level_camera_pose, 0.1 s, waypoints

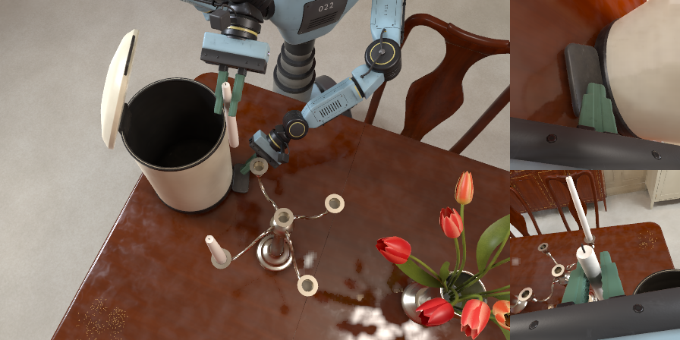R -52 633 382, -19 50 -85, -97 0 22, 15. L -31 1160 485, -72 53 -46, -70 -59 41, 0. Camera 1190, 0 92 38, 100 0 0
R487658346481550415403500522015 L492790371428553454430441541000

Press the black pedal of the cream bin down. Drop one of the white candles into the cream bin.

R481658350474550417405500530002 L493793371430555454429442539000
